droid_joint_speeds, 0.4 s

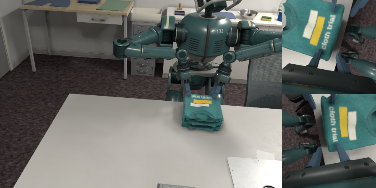R joints 85 45 -95 143 -112 74 6, 298 -78 809, 18 27 -95, 98 5 20, 45. L joints 112 31 -119 140 -110 55 25, 303 56 810, 21 -25 -94, -98 -3 -21, 45. Torso joints 267. Base. Camera 1613 -212 1559, -86 -7 -51, -11 99 3

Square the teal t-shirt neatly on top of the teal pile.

[-0.04, 0.00, -0.12, 0.01, -0.23, -0.05, 0.05, 0.59, -0.10, -0.04, -0.06, 0.01, -0.25, 0.05, 0.14, 0.59, -0.002, 0.000, 0.000, 0.000]
